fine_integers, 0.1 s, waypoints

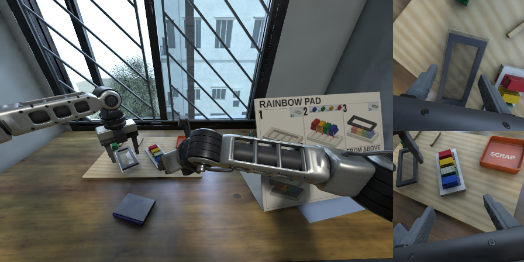R 434 180 74, 46 55 -69, 76 -65 0, 80. L 445 378 47, 0 0 -100, 79 -62 0, 68. Base. Camera 127 24 378, 84 23 -50, 26 -96 0
43435,18022,7364,-23743,-11003,-10128,8002,44525,37766,4744,28250,13711,-13,6835,0,0,0

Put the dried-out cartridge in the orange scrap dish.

42008,11035,8993,-24552,-9998,-10477,8001,44522,37763,4766,28313,13611,-124,6835,-31,-4,4
